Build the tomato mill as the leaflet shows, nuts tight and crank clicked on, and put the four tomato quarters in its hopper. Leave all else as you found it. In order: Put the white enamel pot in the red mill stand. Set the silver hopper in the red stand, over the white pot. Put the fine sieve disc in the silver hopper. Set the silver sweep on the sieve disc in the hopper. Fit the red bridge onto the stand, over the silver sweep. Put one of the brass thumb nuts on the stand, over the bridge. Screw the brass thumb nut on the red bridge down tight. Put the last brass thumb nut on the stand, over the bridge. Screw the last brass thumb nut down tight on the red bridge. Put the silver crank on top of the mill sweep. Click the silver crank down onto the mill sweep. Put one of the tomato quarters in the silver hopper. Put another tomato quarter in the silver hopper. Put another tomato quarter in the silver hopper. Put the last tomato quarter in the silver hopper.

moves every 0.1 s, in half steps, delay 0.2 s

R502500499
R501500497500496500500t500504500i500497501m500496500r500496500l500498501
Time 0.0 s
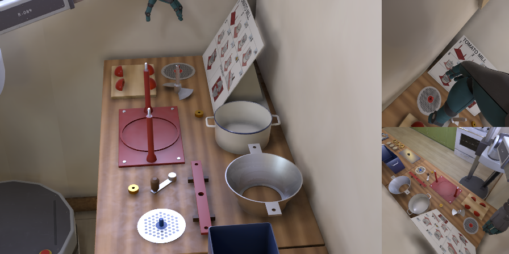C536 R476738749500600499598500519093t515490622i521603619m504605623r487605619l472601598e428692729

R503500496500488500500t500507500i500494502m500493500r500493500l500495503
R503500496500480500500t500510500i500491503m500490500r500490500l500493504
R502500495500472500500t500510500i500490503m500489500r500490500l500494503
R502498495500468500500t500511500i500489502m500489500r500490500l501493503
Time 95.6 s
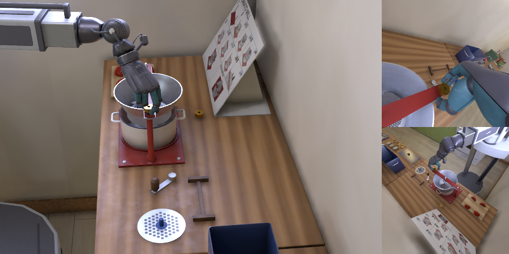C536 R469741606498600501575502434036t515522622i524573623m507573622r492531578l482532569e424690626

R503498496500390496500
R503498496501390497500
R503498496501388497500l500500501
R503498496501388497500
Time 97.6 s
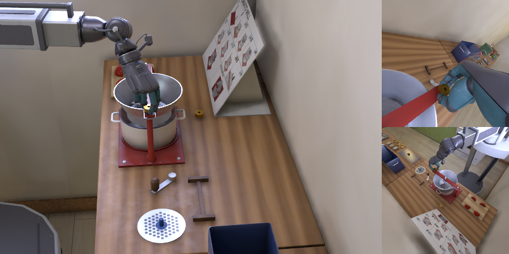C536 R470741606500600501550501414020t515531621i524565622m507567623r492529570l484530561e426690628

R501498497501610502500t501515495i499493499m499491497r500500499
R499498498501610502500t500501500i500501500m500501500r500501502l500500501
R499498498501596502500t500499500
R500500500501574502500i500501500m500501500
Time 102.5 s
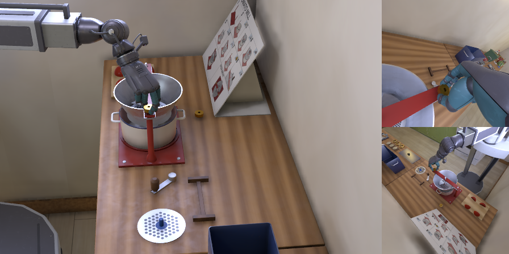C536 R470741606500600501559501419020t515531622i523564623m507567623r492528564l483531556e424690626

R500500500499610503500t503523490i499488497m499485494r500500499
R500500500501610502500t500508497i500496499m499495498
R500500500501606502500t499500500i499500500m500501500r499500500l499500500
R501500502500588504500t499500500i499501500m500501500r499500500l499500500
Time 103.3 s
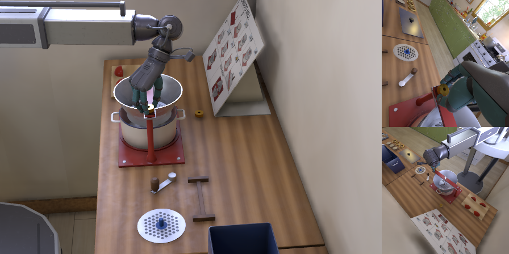C536 R470741605500600500433500426025t515529622i524568623m507569623r492528564l483530556e462690630

R500500500500396500500t500491500i500508500r499499505l500500509
R500500500500390500500t500495500m500502500r499502508l500500507
R500500500499388498500t500499500i500501500r499501506l499502509
R500498500499388498500t500501500i500498500r500501504l500502506
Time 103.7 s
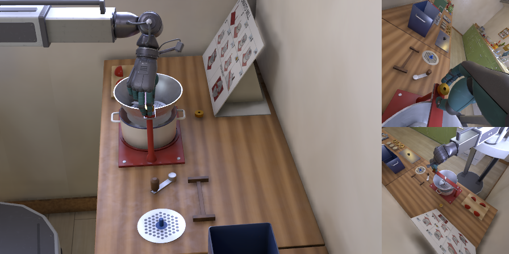C536 R470741606499600501491501400038t515521622i523575623m507575623r492528569l483530561e447690634

R500498500498386496500i500497500r500501503l500501505
R499498498498386496500r500501503l500501504
R499498498499388498500
R501498497501390497500r499501502
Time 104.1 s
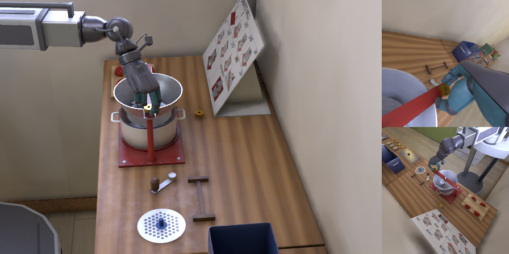C536 R470741606499600501568501427037t515521622i523573623m507574623r492530576l482532568e426690628

R503498496500390496500
R501498497500388496500l500500501
R501498497501388497500
R503498496501390497500
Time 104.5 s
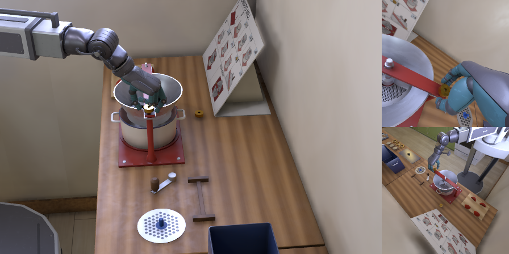C536 R470741606499600500600501501037t515522622i523573623m507574623r491531578l482532570e418690611

R504500495501394497500t500502500i500497500m500497500
R503500496502418499500t500505500i500494500m500493500
R502500499500452500500t500508500i500494500
R502500499500498500500t500510500i500494500m500493500
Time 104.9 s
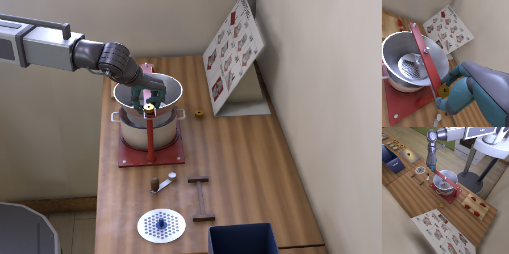C536 R470741606500600500569500572034t515522622i523571623m507572623r491531578l482532570e428690593

R503500501500540500500t500504500i500494499m500494499
R501500502500574500500t500505498i500496499m499496498r500500499
R501502502500598500500t503518493i499492498m499489495r500499496l501500497
R500502500500608500500t505529487i498487496m499484492l502499496
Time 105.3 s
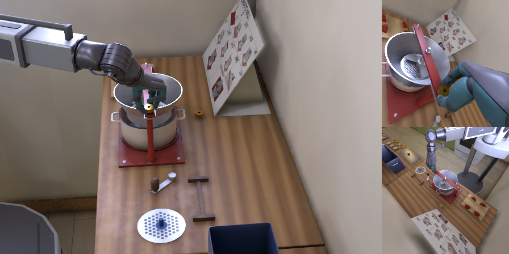C536 R470741606499600500576500565023t514527623i524564623m507566624r491531578l482532570e430690592

R500500500499610498500t505530486i498486496m499482492r501499496
R501498502497610499500i498484496m499481492r501499496l502500496
R501498502498610501500t504528487i498484495r500499496l502500496
R501500502498610501500m499480491r500499496l501499496
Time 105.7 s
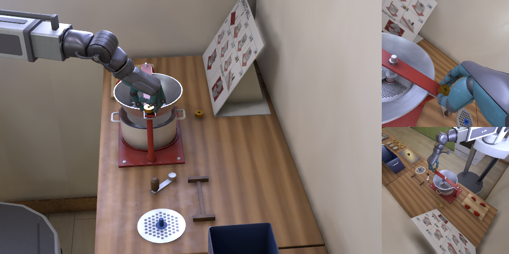C536 R470741606499600501600501490019t515531621i524564623m507567623r492530575l483531566e419691608

R501500502498610501500r500499496l500499496
R501498502498610501500
R501498502498610501500r500499496l500500497
R501500502498610501500r500499496
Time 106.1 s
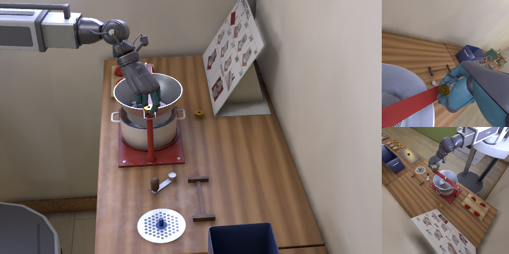C536 R470741606500600502559501420019t515531621i525563623m508567623r492529570l483530561e424690625

R501500502499610503500t503522491i497488497m497484494
R501498502500610504500t501508497i499496499m499495498r500500501l500500501
R501498502500608504500t499500500i500500499m501500500r500501502
R501498502499588503500t499499500i500500499m501501500
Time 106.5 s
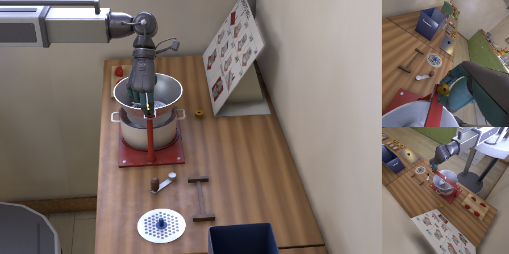C536 R470741605501600500480501402020t517531621i525564623m507567623r492528567l483530558e444690634

R501498502501556502500i499500500m501501500
R501500502501502502500t500499499i499500500
R501500502501452502500t500497499i500502500m500502499
R499500503501416502500t499493500i500506500m499506499r500501503l500500502
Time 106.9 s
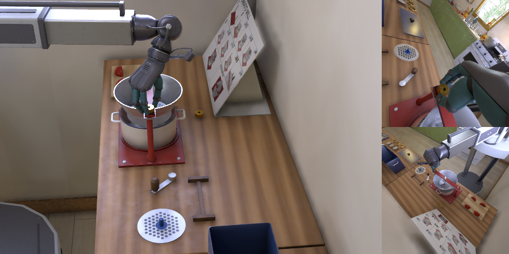C536 R470741605500600500433500426024t516529621i525567623m509570624r492529569l483530559e461690630

R501500502500396500500i499507500m498505499
R500500500499390498500m498502500r499502506l499501508
R500498500499388498500t500499501i499501500m499499500r499502506
R500498500499386498500l499502507
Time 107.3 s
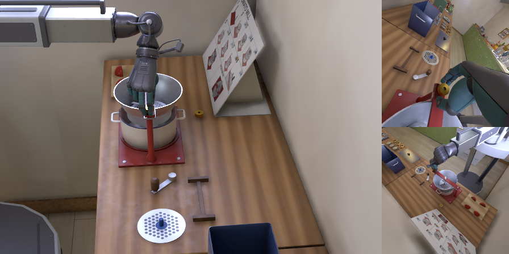C536 R470741606499600501491501400036t515523621i525573623m507575622r492530572l483530561e447690634

R500500500499388498500l500501503
R499500498499388498500r500500501l500501502
R499498498499388498500l500500502
R501498497500390496500
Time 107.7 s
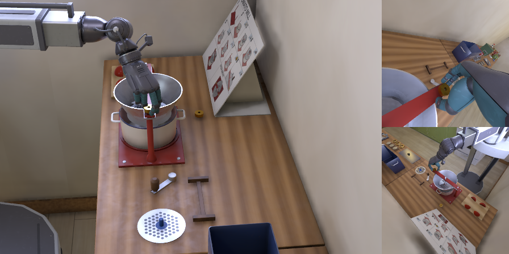C536 R470741606498600501568502427036t515522622i524573623m507573623r491531578l482532569e426690628

R501498497500390496500
R501498497501388497500
R503498496501388497500
R503498496501390497500
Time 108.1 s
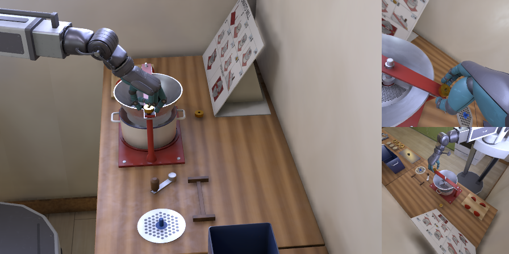C536 R469741606498600500600502501036t515522622i524573623m507573623r491531578l482532570e418690611

R503500496501394497500t500502500m500499500
R503500496502418499500t500505500i500497500m500496500
R504500498500448500500t500508500i500493500m500492500
R502500499500474500500t500504500i500490500m500490500
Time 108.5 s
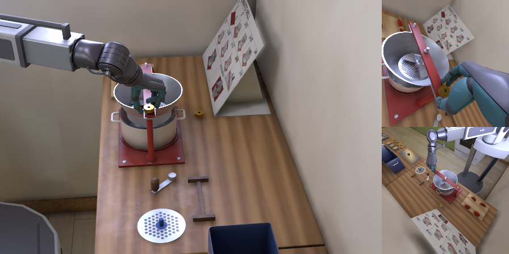C536 R470741606500600500569500572035t515523622i524573623m507573623r491531578l482532570e428690594

R502500499t500499500i500495500m500496500
Ri500496500m500501500
R502502499t500507498i499498500m499497499
Rt501520494i498492498m499490497r500499496l501500498
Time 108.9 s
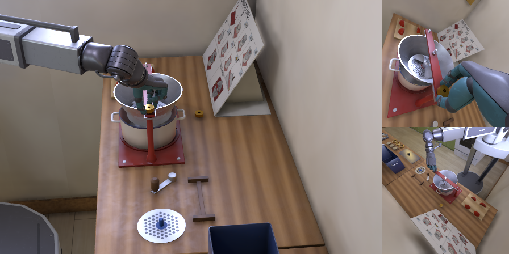C536 R470741606500600500556500583024t515526622i524564623m507566623r491531578l482532570e434690590

Rt503529488i498487496m499484494l502499496
Rt502522492i499490497m499488495r500499496
R504502498t502522492i499489497m499487495r500499496l502500496
Rr500499496l501500496
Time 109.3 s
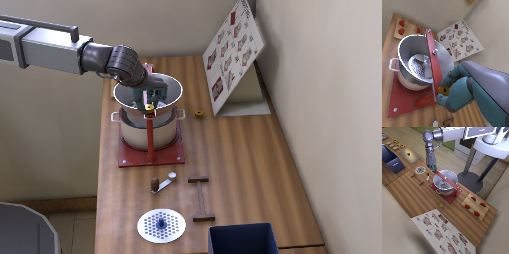C536 R470741606500600500556500583020t516529621i524563623m506565623r491531576l483531567e434691589

Rt502524491i498489497m500486495r500499496l501499496
Rt502527489i497487496m500485494r500499496l501499496
Rt502530487i497486496m500483493r500499496l501500496
R502502499500512500500t502531486i497485495m499482492r500499496
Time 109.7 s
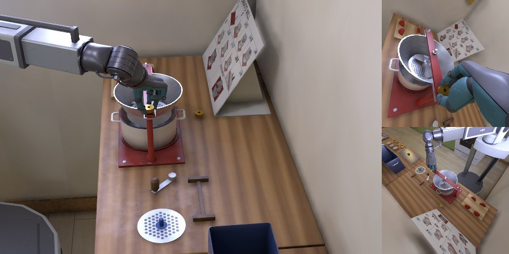C536 R470741605500600500556500583020t516529622i524563623m506565623r492529572l483530562e434691589

R502502499500534500500r500499496
R502502499500562500500r500500496l500500498
R504502498498590501500
R502502499498606501500
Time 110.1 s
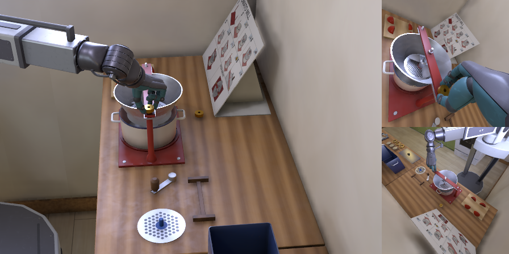C536 R470741606500600501570500571019t516530622i523563622m506565623r492528568l484531558e431691591

R502502499500610500500i498484495r500500497
R502502499500608500500
R502502499498608501500
R500502500498610501500
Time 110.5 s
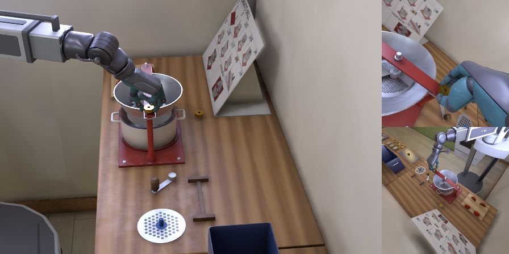C536 R470741606499600501600501500019t516530621i524563623m506565623r492528565l483530556e419691606

R500502500498610501500
R500502500498610501500
R500502500498610501500
R499502498499612503500
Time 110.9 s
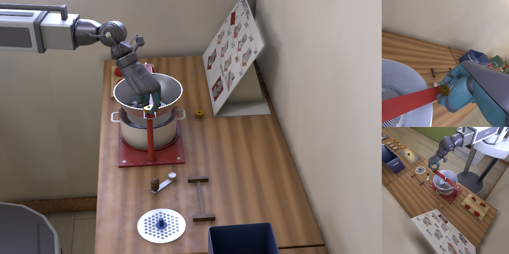C536 R470741606500600501568501426019t516530621i524563623m506566623r492528565l483530556e422690624

R500502500500612504500t501529486r500501498
R500502500500610504500t500516495i499492498m500490497r500500499
R498502501499610503500t499500500i499500500m500501500r500500501
R498500501501598502500t500499500i500501500r500499500
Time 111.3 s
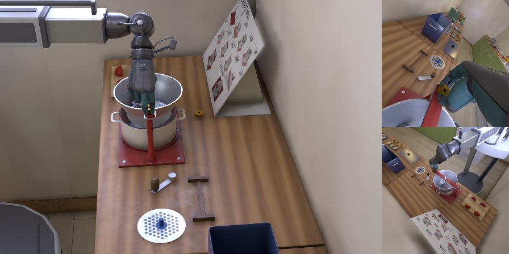C536 R471741605501600500490501401019t516530621i524563623m506565623r492529565l483530556e441690633

R500500500502574504500
R501500502502530504500i500500499m500500499r500500499
R501502502501476502500t500500499i500501500m500501500
R499502503500432500500t500495500i500504500m500504500r500501500
